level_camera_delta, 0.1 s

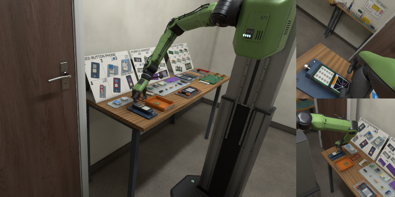R -1 522 1120, 0 100 0, -62 0 -79, 25, tips 17 19 106, 17 74 108, 6 43 74, -10 40 66. Base. Camera 584, 4 40 91, 100 -10 0

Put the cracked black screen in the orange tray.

R500526500500500500501t500500500i500500500m500500500r500500499 B500500500
